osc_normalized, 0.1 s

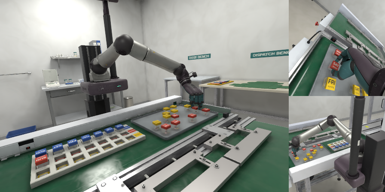R 596 336 39, 0 0 -100, 99 -12 0, 17, tips 14 24 124, 15 67 126, 7 44 74, -10 41 66, -22 39 59. Base. Camera 1067 -345 286, -80 56 -21, 59 81 -8

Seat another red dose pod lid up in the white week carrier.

[0.000, 0.000, 0.000, 0.000, 0.000, 0.000, 0.99, 0.003, 0.030, -0.006, 0.004, -0.025, -0.007, 0.000, 0.000, -0.006, 0.000, 0.000, -0.006, 0.004, 0.006, -0.011, 0.000, 0.000, 0.000]
